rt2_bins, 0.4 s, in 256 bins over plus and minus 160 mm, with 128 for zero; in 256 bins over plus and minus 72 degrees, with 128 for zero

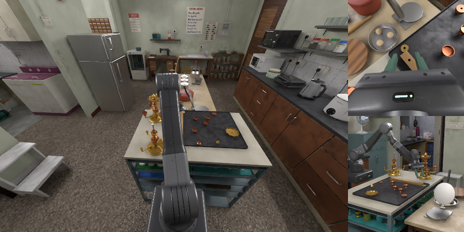R 795 12 81, 55 -39 -74, -57 -82 1, 47. Base. Camera -81 7 679, 79 6 -61, 7 -100 0

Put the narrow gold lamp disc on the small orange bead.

0 151 116 120 128 128 135 146 128 128 128
